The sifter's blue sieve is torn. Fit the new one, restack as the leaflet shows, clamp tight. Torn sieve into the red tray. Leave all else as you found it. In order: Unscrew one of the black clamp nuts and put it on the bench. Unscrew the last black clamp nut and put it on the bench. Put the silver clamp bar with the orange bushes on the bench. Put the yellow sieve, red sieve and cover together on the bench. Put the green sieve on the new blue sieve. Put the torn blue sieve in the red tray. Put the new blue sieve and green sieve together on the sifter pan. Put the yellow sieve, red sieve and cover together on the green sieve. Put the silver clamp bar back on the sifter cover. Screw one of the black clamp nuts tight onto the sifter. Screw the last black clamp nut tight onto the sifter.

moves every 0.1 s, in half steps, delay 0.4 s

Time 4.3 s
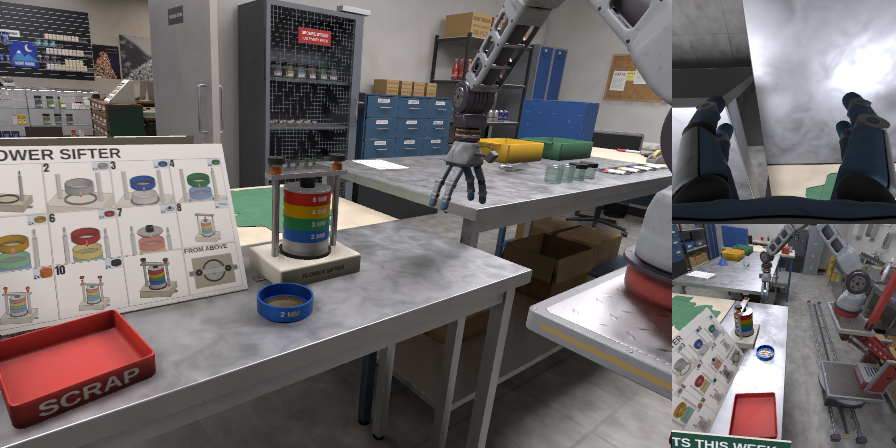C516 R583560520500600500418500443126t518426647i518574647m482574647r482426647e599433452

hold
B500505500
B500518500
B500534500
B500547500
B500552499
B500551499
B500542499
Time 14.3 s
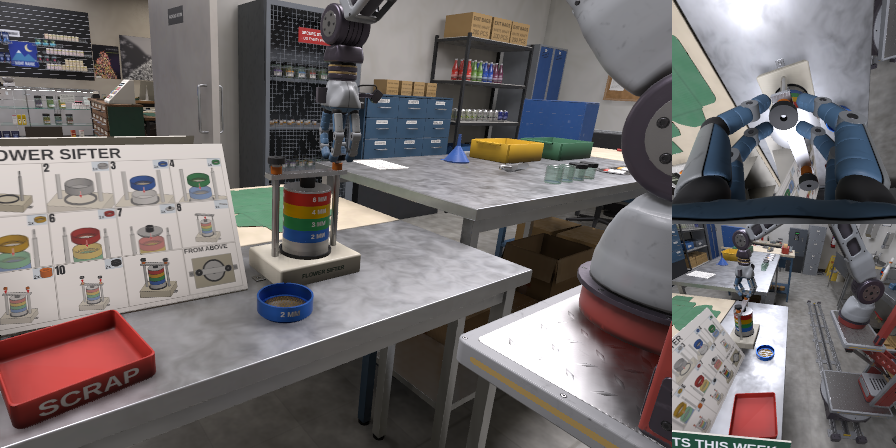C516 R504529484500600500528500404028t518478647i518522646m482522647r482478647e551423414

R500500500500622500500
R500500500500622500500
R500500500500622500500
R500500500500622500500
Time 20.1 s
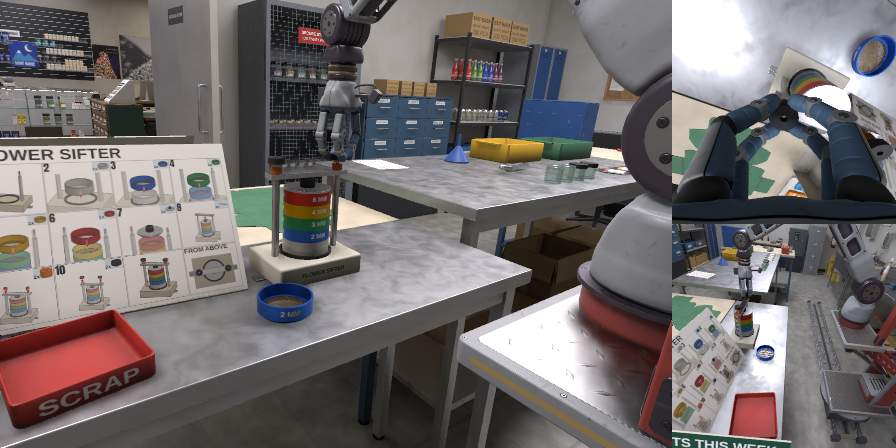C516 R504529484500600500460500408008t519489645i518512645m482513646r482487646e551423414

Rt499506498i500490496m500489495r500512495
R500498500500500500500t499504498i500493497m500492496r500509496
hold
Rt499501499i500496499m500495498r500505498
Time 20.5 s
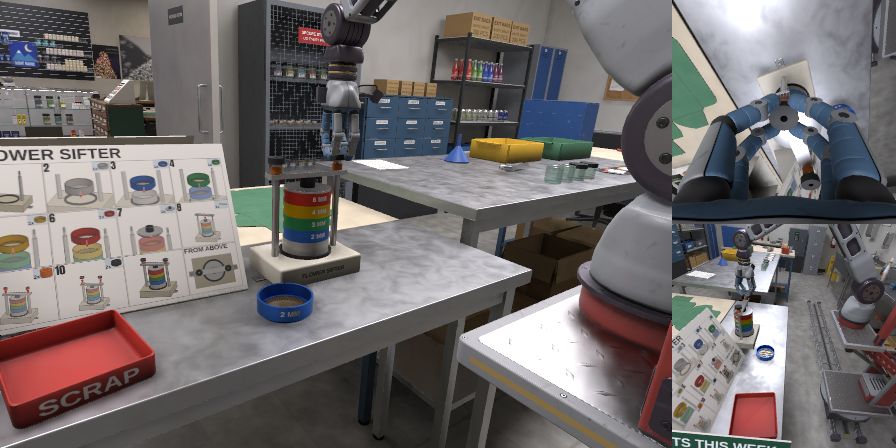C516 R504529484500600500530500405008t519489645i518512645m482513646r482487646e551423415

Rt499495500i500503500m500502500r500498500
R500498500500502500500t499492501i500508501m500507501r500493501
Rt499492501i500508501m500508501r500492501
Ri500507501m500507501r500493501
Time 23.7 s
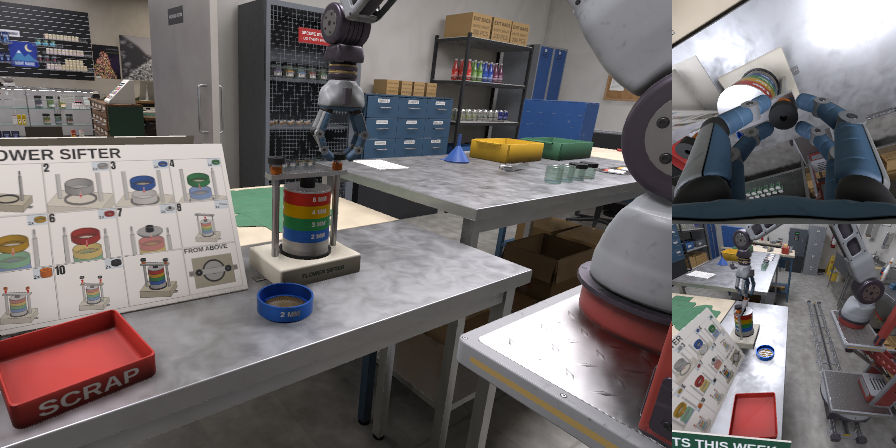C516 R504529484500600500599500512027t518479646i518521646m482521646r482479647e551423414

R500500500500528500500
hold
hold
Rt500501500i500499500m500499500r500502500
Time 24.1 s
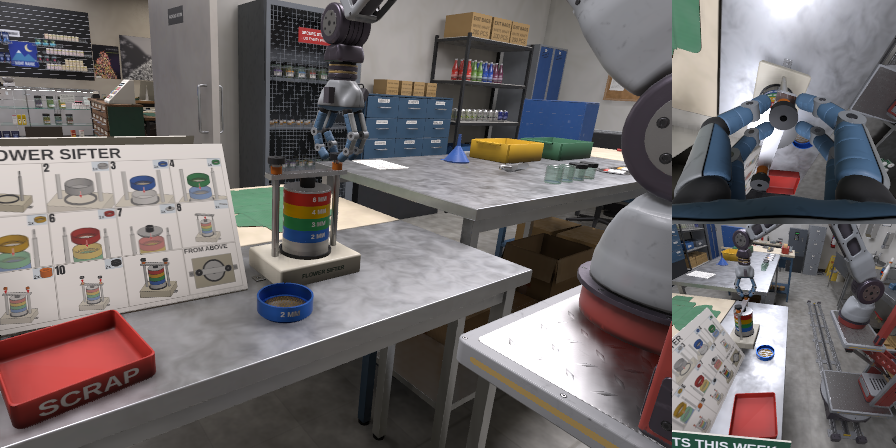C516 R504529484500600500580500440027t518479646i518521646m482521646r482479647e551423414

R500500500500498500500t500505500i500496500m500495500r500505500
hold
R500500500500490500500t500505500i500496500r500505500
R500500500500450500500t500505500i500496500m500495500r500505500
R500500500500406500500i500496500
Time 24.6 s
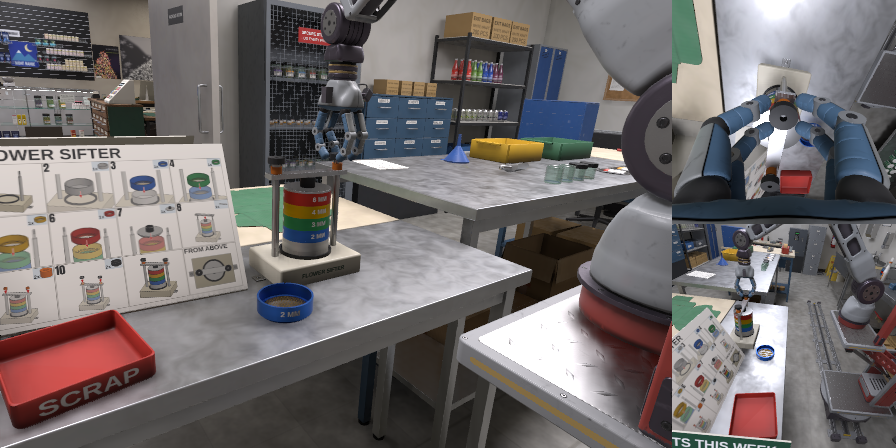C516 R504529484500600500572500431027t518479646i518521646m482521646r482479647e551423414

R500500500500384500500t500499500i500496500m500496500r500501500
R499500498500378500500t500502499i500497499m500497499r500506498
R499500498500378500500t500506497i500492496m500491496r500512495
R500500500500378500500t500511496i500486494m500486494r500518492
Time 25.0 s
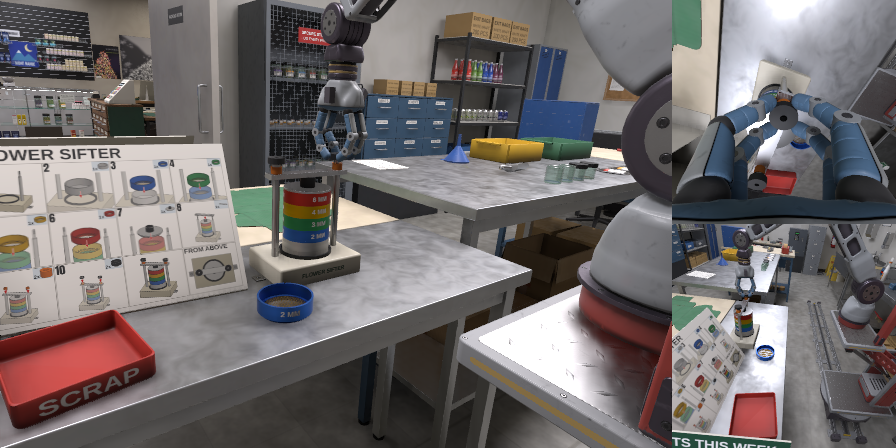C516 R504529485500600500587500451015t518486647i518516646m482515646r482484647e551423414

R500500500500378500500t500511496i500485494m500486494
R500498500500378500500
R500498500500378500500m500487494
R500498500500378500500i500486494
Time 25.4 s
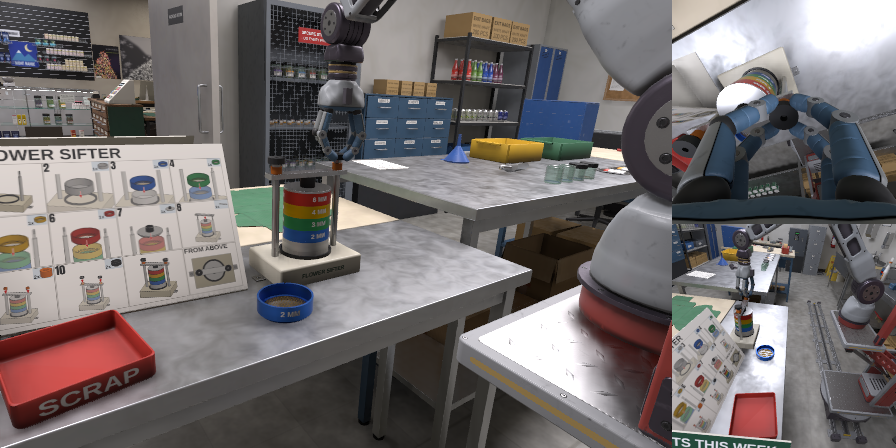C516 R504529484500600500597500526012t518487646i518514646m482513646r482486647e551423414

R500498500500378500500
R500498500500378500500
R500498500500378500500
R500498500500378500500
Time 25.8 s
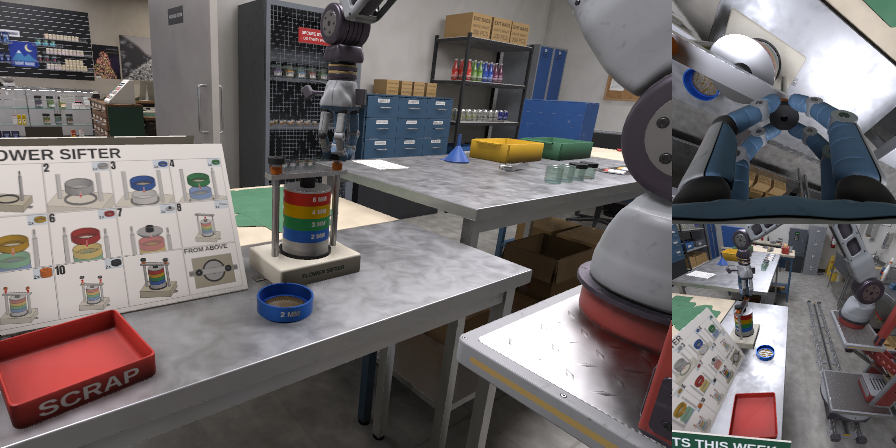C516 R504529484500600500540500592008t519489645i518513645m482512645r482488646e551423414

R500498500500378500500
R500498500500378500500
R500498500500378500500
R500498500500378500500
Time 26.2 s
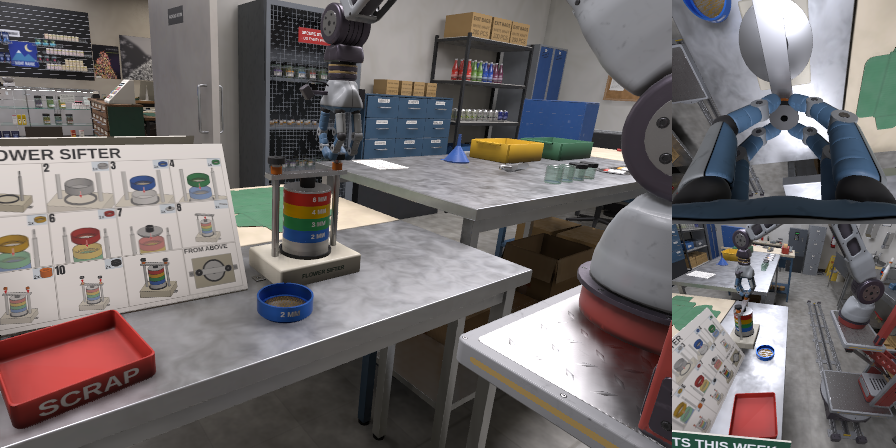C516 R504529484500600500444500583008t519489645i518513645m482512645r482488645e551423414

R500498500500378500500
R499498498500378500500
R499498498502378499500
R500498500502378499500
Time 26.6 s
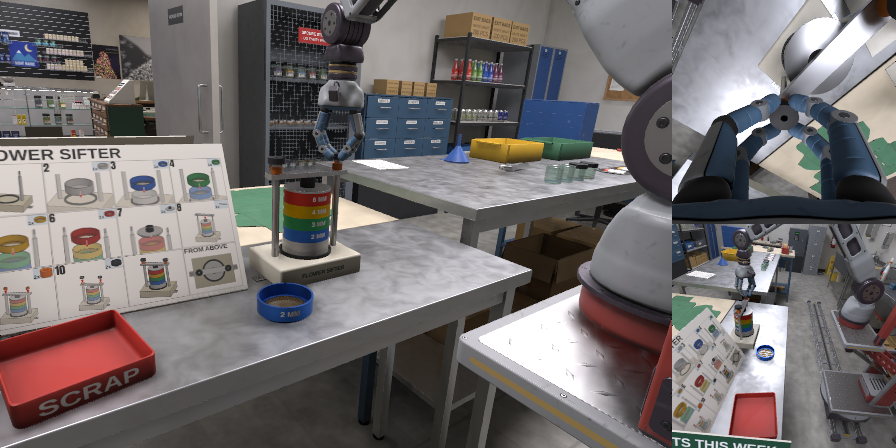C516 R504529485500600500402500519008t519489645i518513645m482512645r482488646e551423414

R502498499500378500500
R502498499500378500500
R502498499500378500500
R500498500500386500500
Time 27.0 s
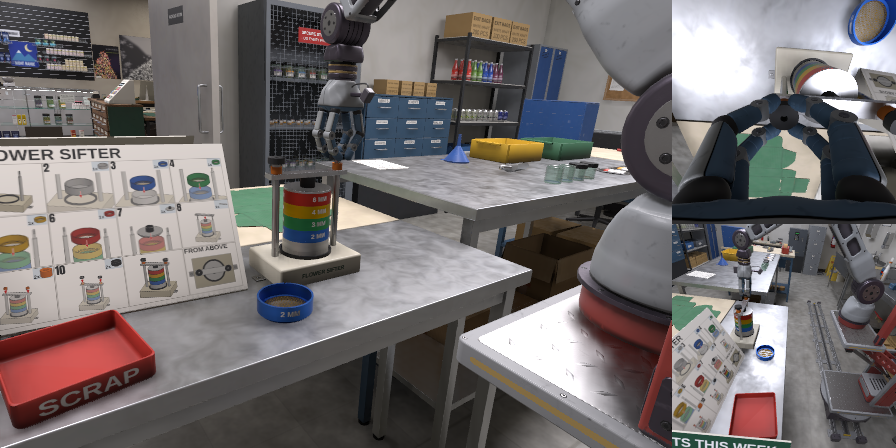C516 R504529485500600500424500435008t519489645i518513645m482511645r482488646e551423414

R500498500500428500500
R502498499500472500500
hold
hold
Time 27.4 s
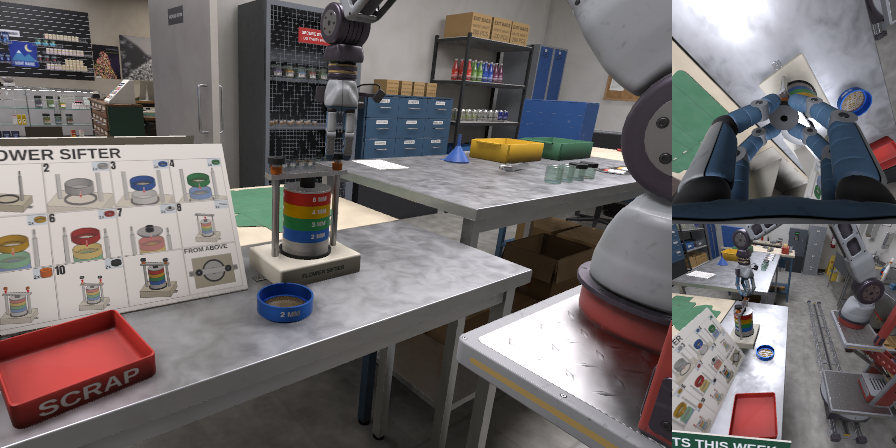C516 R504529485500600500514500401007t519489645i518513645m482511645r482488646e551423414

Rt499507497i500490496m500490496r500511495
R502498499500502500500t500502499i500496499m500497499r500504499
Rt500499500i500501500m500501500r500499500
hold
Rm500501500
R500498500500510500500t500499500i500501500r500500499
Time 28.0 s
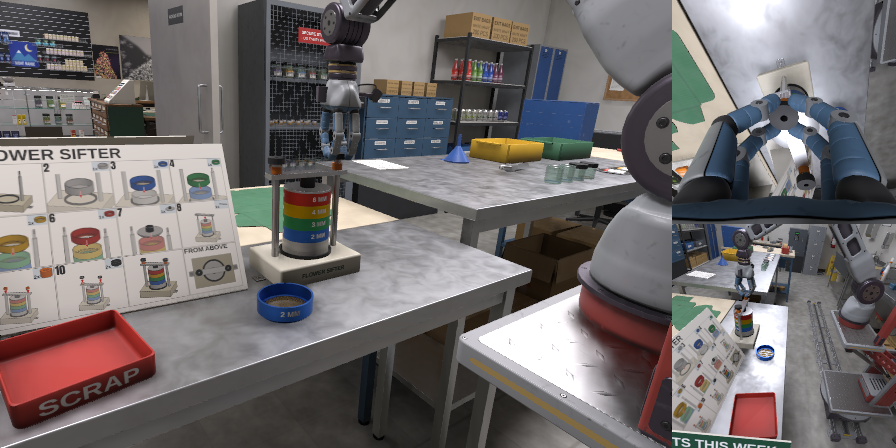C516 R504529484500600500535500406008t519489646i518513645m482512645r482488646e551423414

R500498500500552500500t500497500i500503500m500503500r500498500
R502500499500596500500t499493500i500507500m500507500r500493500
R502500499500618500500t499492500i500509500m500509500r500492500
R500500500500622500500t499495500i500506500m500506500r500493500
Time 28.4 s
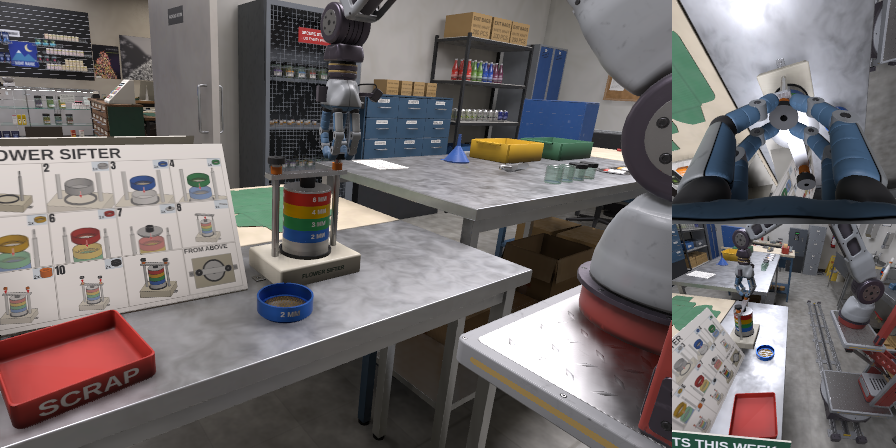C516 R504529484500600500534500406011t519487646i518514646m482513646r482486646e551423414

R500500500500622500500i500501501m500502501r500497501
R500500500500622500500r500500501
R500500500500622500500t500500501
R500500500500620500500
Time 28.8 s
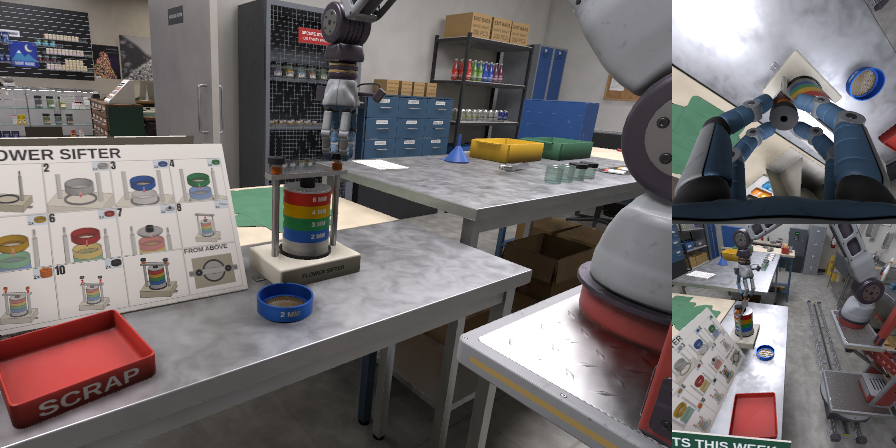C516 R505529484500600500467500406026t519480646i518521646m482520646r482480646e552423414

R500500500500620500500
R500500500500622500500
R500500500501622502500
R500500500501622502500
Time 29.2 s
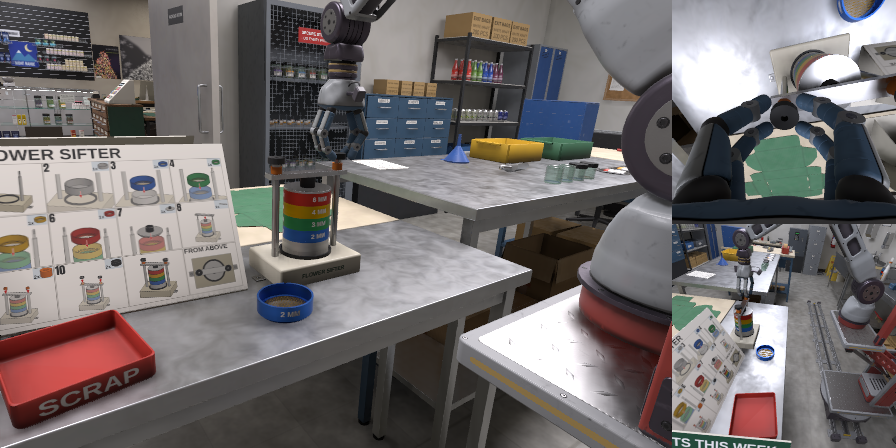C516 R504529484500600500406500467027t518479646i518521647m482521647r482479647e551423414

R500500500500622500500
R500500500500622500500
R500500500500622500500
R500500500500622500500
